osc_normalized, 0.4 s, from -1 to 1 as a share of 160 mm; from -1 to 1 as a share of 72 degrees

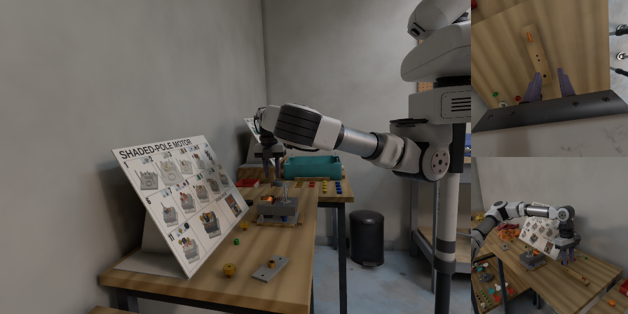R 665 -188 94, -2 -15 -99, -100 8 0, 32. Base. Camera 470 806 304, 32 -94 -13, -95 -31 -7

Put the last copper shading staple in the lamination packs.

[0.097, -0.358, -0.110, -0.026, 0.008, -0.021, 0.42, 0.000, 0.000, 0.000]
